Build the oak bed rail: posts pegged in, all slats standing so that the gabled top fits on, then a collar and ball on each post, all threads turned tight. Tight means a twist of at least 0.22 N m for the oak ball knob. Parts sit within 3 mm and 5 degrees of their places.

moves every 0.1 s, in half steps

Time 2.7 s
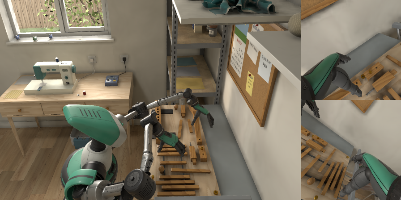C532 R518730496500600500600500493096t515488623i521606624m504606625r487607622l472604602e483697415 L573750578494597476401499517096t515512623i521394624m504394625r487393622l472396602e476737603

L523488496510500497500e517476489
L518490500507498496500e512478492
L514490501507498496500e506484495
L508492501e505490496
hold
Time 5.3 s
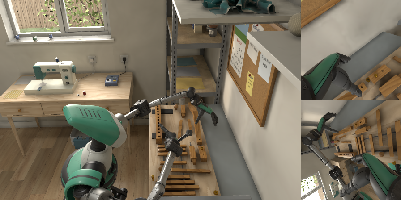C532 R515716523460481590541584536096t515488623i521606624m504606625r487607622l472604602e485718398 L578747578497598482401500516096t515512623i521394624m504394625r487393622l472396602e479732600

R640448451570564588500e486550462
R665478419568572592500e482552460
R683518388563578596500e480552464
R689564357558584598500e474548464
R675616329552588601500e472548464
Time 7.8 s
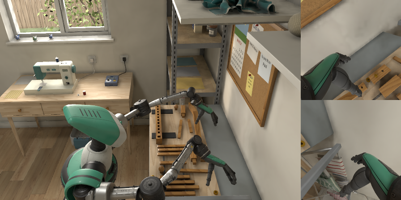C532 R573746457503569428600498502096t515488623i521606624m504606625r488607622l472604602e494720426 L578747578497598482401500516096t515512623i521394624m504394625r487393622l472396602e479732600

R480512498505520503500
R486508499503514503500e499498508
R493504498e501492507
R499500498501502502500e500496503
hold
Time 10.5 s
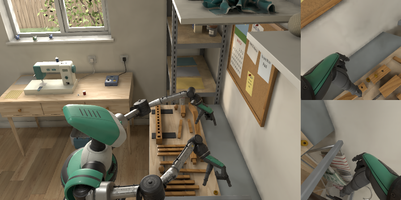C532 R571747457495571429600500493072t515488623i515605624m506543575r490541567l478539561e495720428 L578747578497598482401500516072t515512623i515395624m506456575r490460566l479461560e479731600

Rl501500498
R500502500 L500500500
Re498496501 L500502500e497496500
R500502500e496490501 Le494488500
Re493484504 L499500498e492480499
Re491484505 Le492478499
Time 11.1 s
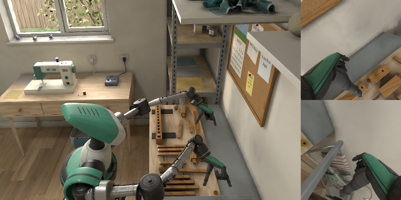C532 R571747457495571429600500493072t515488623i515605624m506543574r491540566l479539560e494718429 L578747578497598482401500516072t515512623i515395624m506456575r490460566l479461560e478729600

Re490480506 Le490474498
Re490478506 Le490472498
Re490476506 L500502500e490470498
Re490480506 Le490472498
Re490480506 Le490472498
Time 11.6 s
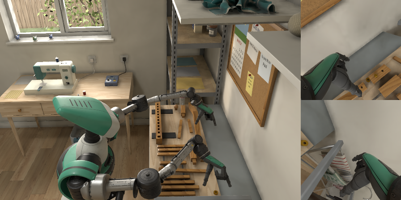C532 R571748457495571429600500493072t515488623i515605624m506543574r491540566l479539560e491712431 L578747578497598482401500516072t515512623i515395624m506456575r490460566l479461560e475722600

R497500500e490480506 L497500500e492474497
R497500500e489478509 Le492472497
R500498500e489476509 L500498500e493472495
Re492484506 Le496480495
R500500500e495490504 L500500500e496488498
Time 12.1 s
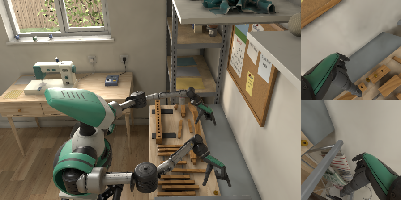C532 R571747457495571429600500493072t515488623i515605624m506543574r491540566l479539560e489707433 L578747578497598482401500516072t515512623i515395624m506456575r490460566l479461560e474715599

R500498500 L500498500e497492500
hold
L500498500502500499500
hold
hold
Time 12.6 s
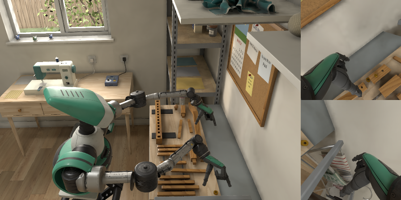C532 R571747457495571429600500493072t515488623i515605624m506543574r491540566l479539560e488706433 L578747578497599483401500516072t515512623i515395624m506456575r490460566l479461560e473714599

hold
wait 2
B499503500
B498509501
B496516502
B495523503
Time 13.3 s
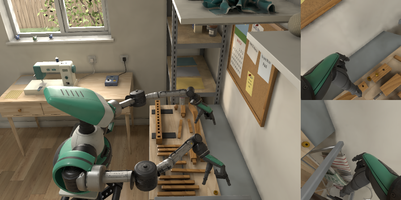C532 R570747460495571430600500493072t515488623i515605624m506543574r491540566l479539560e488706437 L577747581497599483401500516072t515512623i515395624m506456575r490460566l479461560e472714602

B494529503
B492534504
B491539504
B490543505
B490546505
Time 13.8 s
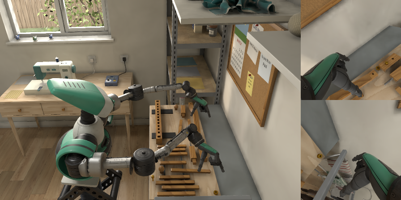C532 R568747482496571430600500495072t515488623i515605624m506543574r491540566l479539560e486706457 L573747604498599483401500515072t515512623i515395624m506456575r490460566l479461560e468714622

B489549506
B488551506
B488552506
B488552506
B488552506
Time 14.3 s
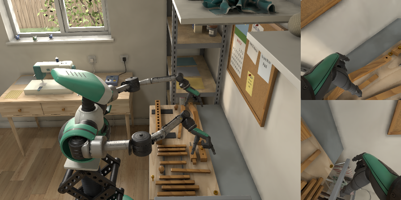C532 R563747514498571429600500497072t515488623i515605624m506543574r491540566l479539560e482706487 L566747635498599483401500512072t515512623i515395624m506456575r490460566l479461560e460714651

B488550506
B489547505
L499498498 B490544505
B491540504
B492535504
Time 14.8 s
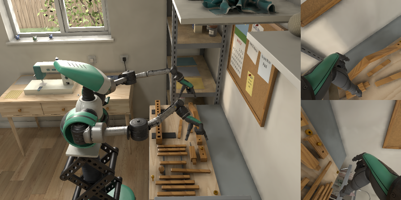C532 R559747542499571429600500499072t515488623i515605624m506543574r491540566l479539560e478706513 L559747664498598483401500510072t515512623i515395624m506456575r490460566l479461560e453714677

B494529504
B495524503
B496518502
B497511501
R499500496
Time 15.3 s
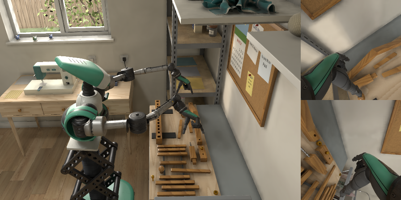C532 R556747555500571429600500500072t515488623i515605624m506543574r491540566l479539560e476706526 L555747677499598483400500509072t515512623i515395624m506456575r490460566l479461560e449714689

hold
hold
hold
hold
hold
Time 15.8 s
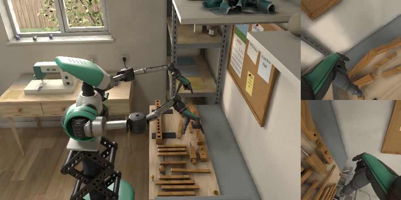C532 R556747555500571429600500500072t515488623i515605624m506543574r491540566l479539560e476706525 L555747676498599483400500509072t515512623i515395624m506456575r490460566l479461560e450714689

hold
hold
hold
hold
hold
hold
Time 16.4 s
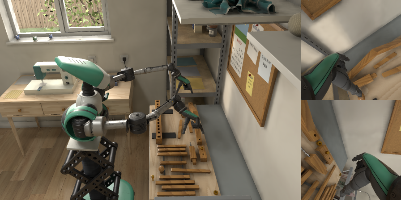C532 R556747555500571429600500500072t515488623i515605624m506543574r491540566l479539560e476706525 L555747677499599483400500509072t515512623i515395624m506456575r490460566l479461560e449714690

hold
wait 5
R500498506t500504501i500491502 L500488503t500496501i500509502
R500498513t500509502i500485502 L498480507t500491502i500515502
R500510521t500511501i500484501 L499486511t500489501i500516501
R500528524t500513500i500488500 L497508515t500487500i500512500
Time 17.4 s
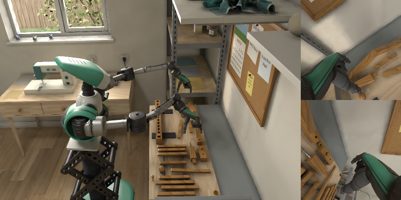C532 R556748557500571429600500500056t515496625i515591626m506543574r491540566l479539560e476707528 L555745678499599483400500509056t515504625i515409626m506456575r490460566l479461560e450713689

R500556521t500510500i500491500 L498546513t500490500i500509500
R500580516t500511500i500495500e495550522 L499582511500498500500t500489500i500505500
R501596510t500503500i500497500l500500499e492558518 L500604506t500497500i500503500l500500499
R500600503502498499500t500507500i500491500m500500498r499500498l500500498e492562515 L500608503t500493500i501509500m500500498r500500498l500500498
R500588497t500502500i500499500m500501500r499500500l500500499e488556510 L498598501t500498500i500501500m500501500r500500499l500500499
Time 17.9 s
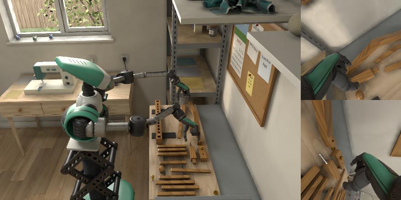C532 R557769561500571429600500500038t515509625i515581626m506543574r490540566l479539559e474719534 L555766680498599483400500509039t515491625i515419626m506456574r490460566l478461559e448720690

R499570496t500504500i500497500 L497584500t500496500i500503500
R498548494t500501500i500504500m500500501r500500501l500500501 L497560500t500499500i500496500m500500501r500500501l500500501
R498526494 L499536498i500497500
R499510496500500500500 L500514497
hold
